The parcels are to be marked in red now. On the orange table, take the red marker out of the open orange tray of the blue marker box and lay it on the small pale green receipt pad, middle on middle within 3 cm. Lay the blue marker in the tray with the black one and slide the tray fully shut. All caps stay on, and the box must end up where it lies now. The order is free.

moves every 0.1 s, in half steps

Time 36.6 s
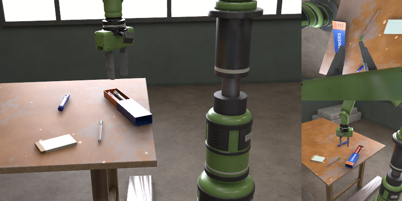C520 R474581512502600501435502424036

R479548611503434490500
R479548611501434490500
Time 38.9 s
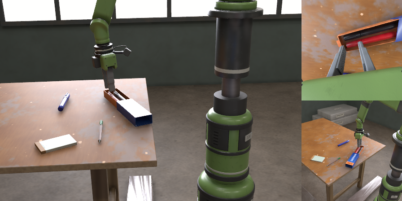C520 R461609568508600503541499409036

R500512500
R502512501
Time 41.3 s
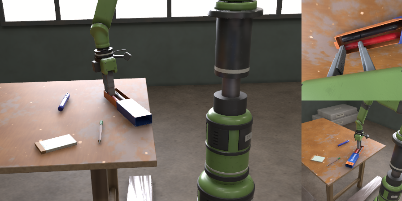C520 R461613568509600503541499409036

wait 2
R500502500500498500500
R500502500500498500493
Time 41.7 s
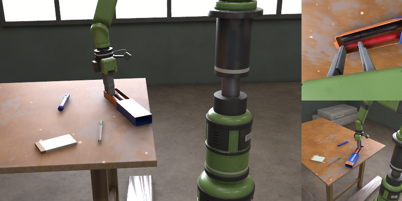C520 R461613568508600503541499409036

hold
hold
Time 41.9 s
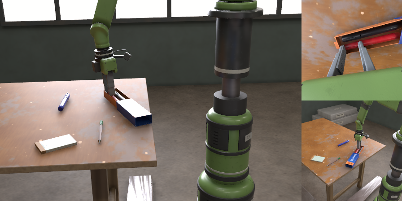C520 R461613568508600503542499409035

hold
R500502500500500500495
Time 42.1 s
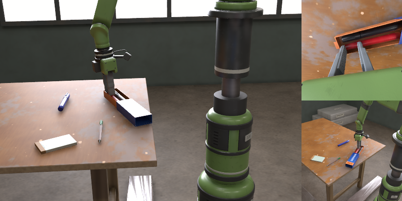C520 R461613568509600503542499409032

hold
hold
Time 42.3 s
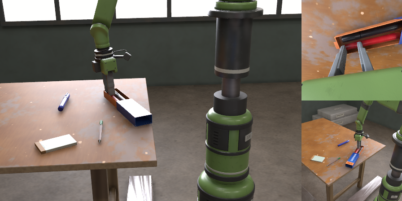C520 R461613568509600503542499409031

R500496503503500503500
R500490503509500505500
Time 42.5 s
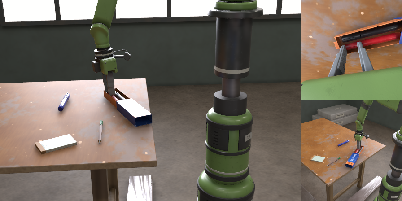C520 R461613568508600503542499409031

R499480504515500507500
R498474506519500508500
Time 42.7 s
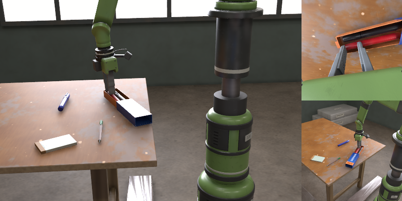C520 R461611568506600508542504409031

R495472512519500508500
R493472515516500509500
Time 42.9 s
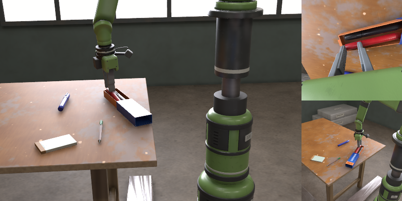C520 R461608569503599514542512410031

R490468515
R488464508502500501500
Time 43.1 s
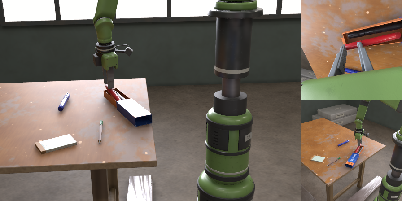C520 R460605571500598518542516410031

R483462483492496501500
R472464450486488504500
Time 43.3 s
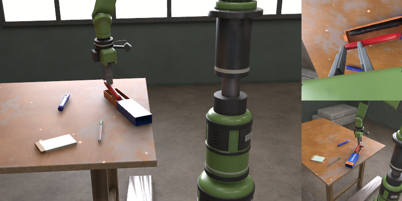C520 R459602570500599516542515410031

R461474414484482510500
R455486393484478513500
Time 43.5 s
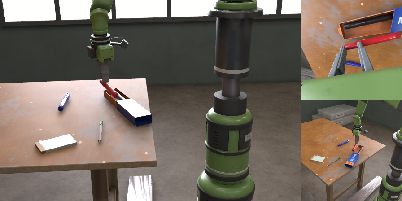C520 R455599563497599511547511412031

R451496382485478514500
R451500379485478514500
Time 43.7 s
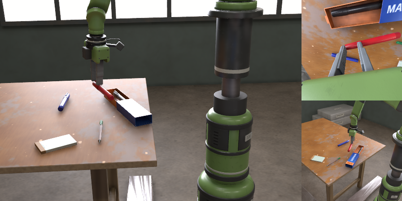C520 R450598552492599506553509416031

R451504376485480514500
R451508379487482515500
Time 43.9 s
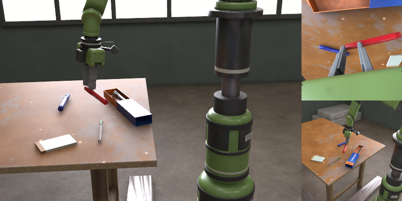C520 R445598540487599501558508419031

R451510379485486514500
R452512377484486513500
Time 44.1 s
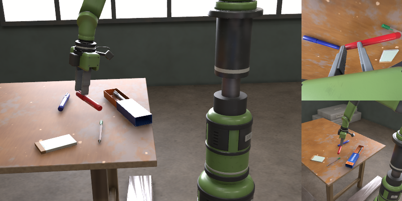C520 R441599528482598496562508422031

R454514379482488511500
R454516379482490511500
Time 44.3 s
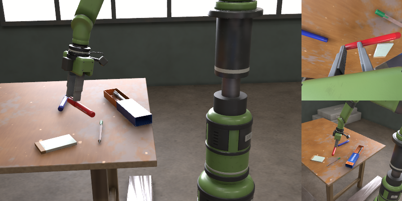C520 R436600516479597490565506424031

R454520379481492510500
R456524383480494511500
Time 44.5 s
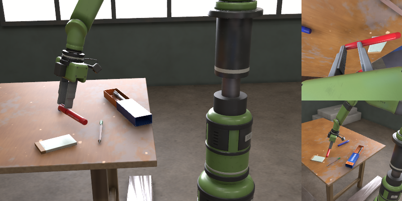C520 R432602505476596484567504426031

R460528397481496510500
R468530417482496508500
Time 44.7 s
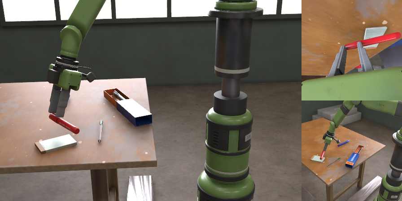C520 R428605494473594477568502427031

R477532446489496506500
R488532471493498505500
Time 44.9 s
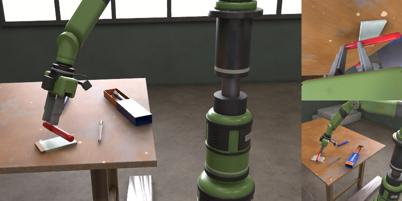C520 R425608488471592473569500428031

R494526489
R498518499
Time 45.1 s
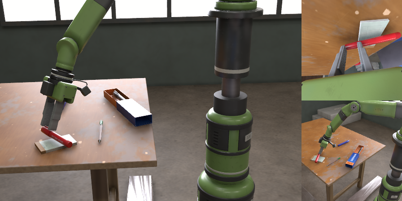C520 R425610487471591472569500428031

hold
hold
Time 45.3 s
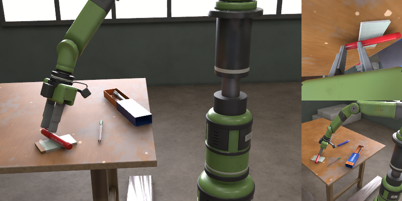C520 R424611487470591472569500428031

hold
R500500500500500500510
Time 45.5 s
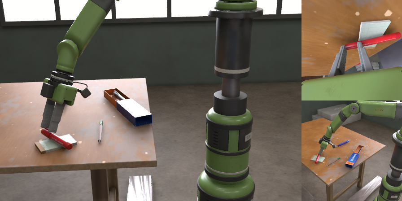C520 R424611487470591472569500428031

R500500500500500500506
hold
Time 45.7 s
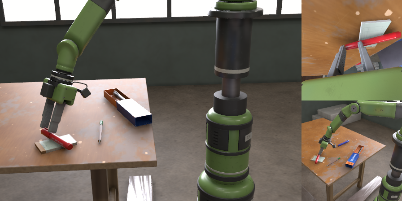C520 R424611487470591472569500428037

hold
R503498503
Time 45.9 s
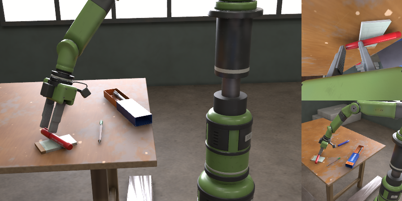C520 R424611487470591472569500428037

R505490507
R502484525501506498500
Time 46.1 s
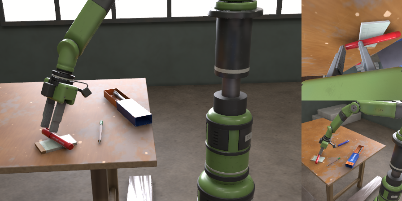C520 R425611487471591472569500428037

R501482554502512494500
R501484585503520490500
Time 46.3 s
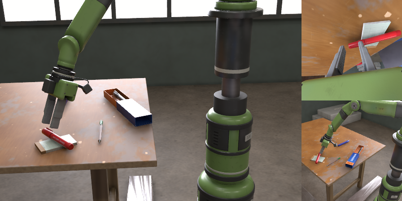C520 R425609492471592473567500425037

R499490605505526488500
R499496618505530488503
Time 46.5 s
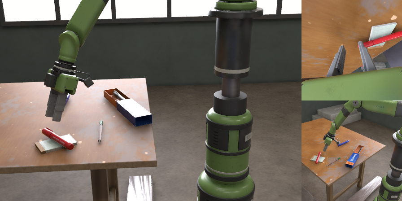C520 R425608501472593477560498420037

R498498622505532488500
R498498622503532490500
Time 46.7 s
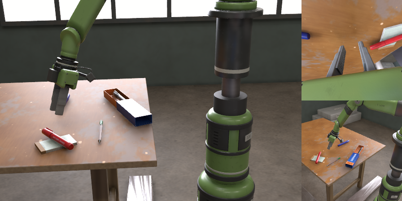C520 R425607513474595481551497414038

R498496622505532491500
R498496622505534494500
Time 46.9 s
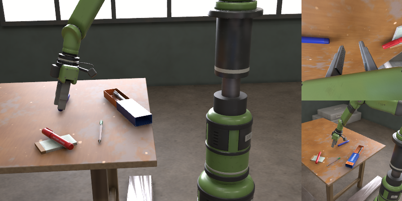C520 R425607525475596485542496409040

R495496622505534494500
R496498621504532495500
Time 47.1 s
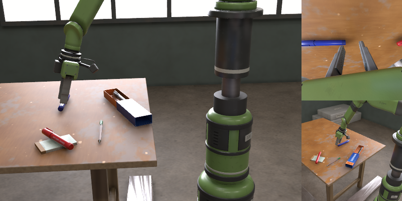C520 R425607537475596489530497405040

R495500620504532498500
R496502612504530498500
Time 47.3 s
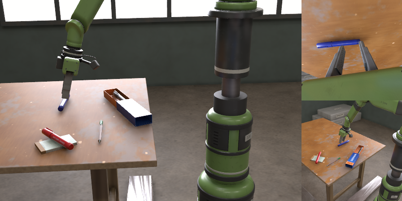C520 R424606549475597493520498402040

R495502601504528501500
R496502581503522500500
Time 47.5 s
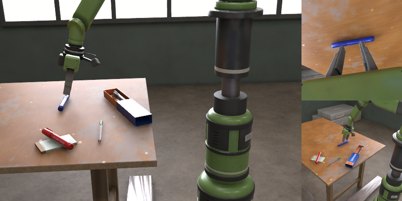C520 R424607559475597496511499401040

R496504560503516500500
R495504540502510501500
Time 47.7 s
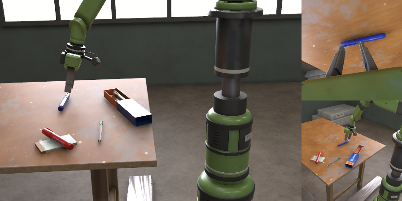C520 R423607565475597498505499400040

R497504521
R498502511502502501500
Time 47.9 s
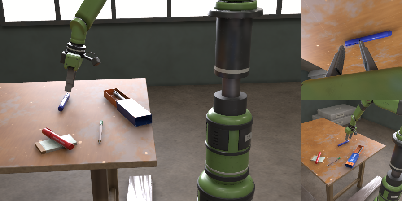C520 R423607568474597499503500400040

hold
hold
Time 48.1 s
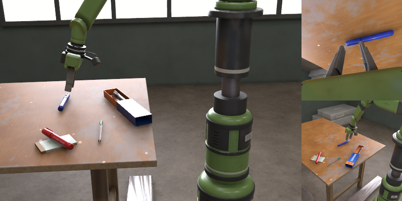C520 R423607569474597500502500400040

hold
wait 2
R498508499
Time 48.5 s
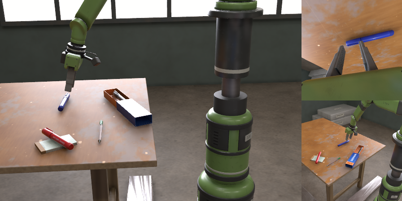C520 R423607569474597500502500400040

R497518497
R496526499
